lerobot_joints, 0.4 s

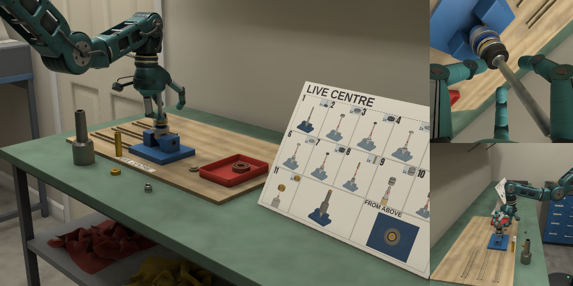R joints -3 36 68 -1 -110 -5, 637 30 143, 55 7 -83, 82 11 56, 50, tips 0 -30 149, 30 18 153, -30 18 153. Torso joints 829. Camera -484 -966 552, 76 56 -32, 59 -81 -1
{"j1.pos": -2.7, "j2.pos": 35.8, "j3.pos": 67.5, "j4.pos": -0.9, "j5.pos": -109.6, "j6.pos": -5.1, "grip.pos": 34, "thumb_x.pos": 0.0, "thumb_y.pos": -29.9, "thumb_z.pos": 149.2, "index_x.pos": 30.3, "index_y.pos": 17.5, "index_z.pos": 152.7, "middle_x.pos": -30.4, "middle_y.pos": 17.6, "middle_z.pos": 152.7, "t1.pos": 828.6}

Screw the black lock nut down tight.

{"j1.pos": -2.2, "j2.pos": 34.4, "j3.pos": 70.8, "j4.pos": -1.0, "j5.pos": -111.8, "j6.pos": -9.4, "grip.pos": 51, "thumb_x.pos": 0.0, "thumb_y.pos": -64.9, "thumb_z.pos": 154.2, "index_x.pos": 31.6, "index_y.pos": 18.1, "index_z.pos": 152.6, "middle_x.pos": -31.2, "middle_y.pos": 17.9, "middle_z.pos": 152.7, "t1.pos": 828.0}
